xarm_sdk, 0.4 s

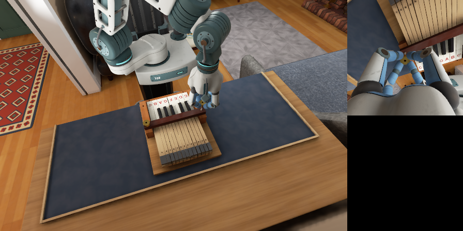R 411 107 143, 0 0 -100, -94 -34 0, 19, tips 0 -19 157, 18 0 157, 0 19 157, -20 0 157. Base. Camera 751 -75 621, -55 11 -83, 29 96 -6
arm.set_servo_cartesian([411.3, 106.6, 142.6, 179.9, 0.1, -69.9])
arm.set_gripper_position(100)
arm.move_thumb(0.0, -18.8, 156.7)
arm.move_index(18.2, 0.0, 156.7)
arm.move_middle(0.0, 19.2, 156.9)
arm.move_ring(-19.9, 0.0, 156.9)
base.move(0.0, 0.0, 0.0)

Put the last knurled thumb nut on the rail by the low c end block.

arm.set_servo_cartesian([411.4, 106.6, 132.0, 179.9, 0.0, -69.9])
arm.set_gripper_position(23)
arm.move_thumb(0.0, 0.0, 146.8)
arm.move_index(-8.7, 0.0, 140.3)
arm.move_middle(0.0, -8.7, 139.1)
arm.move_ring(8.7, 0.0, 140.0)
